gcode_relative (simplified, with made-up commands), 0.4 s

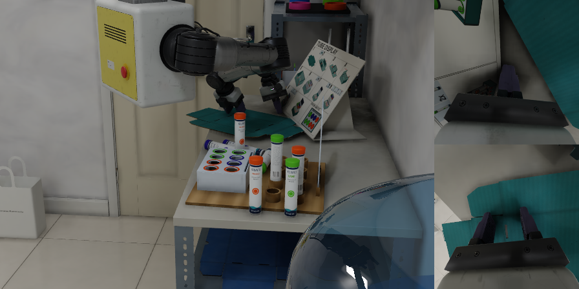R 465 222 884, 52 15 -84, 32 -95 2, 49. L 613 144 879, 19 -28 -94, -82 48 -30, 0. Base. Camera -741 -1607 1528, 49 80 -34, 85 -52 0

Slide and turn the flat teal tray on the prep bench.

T1 G91 G1 X0.0 Y0.0 Z0.0 A0.0 B0.0 C0.0 S50.0
T2 G91 G1 X5.7 Y-3.8 Z-0.2 A0.4 B-0.3 C-1.0 S0.0
